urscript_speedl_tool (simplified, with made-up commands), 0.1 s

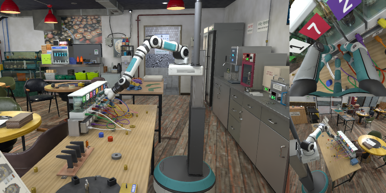R -357 400 1687, -80 60 6, 60 80 -5, 34, tips 0 -25 147, 24 -8 146, 15 20 147, -15 20 146, -24 -8 147. Base. Camera 1418, 0 21 98, 100 1 0

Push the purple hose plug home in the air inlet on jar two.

speedl(in_tool([-0.001, 0.006, -0.105, 0.00, 0.00, 0.00]), a=5)
rq_move(202)
set_thumb([0.000, 0.000, 0.000])
set_index([0.000, 0.000, 0.000])
set_middle([0.000, 0.000, 0.000])
set_ring([0.000, 0.000, 0.000])
set_little([0.000, 0.000, 0.000])
set_base([0.000, 0.000, 0.00])
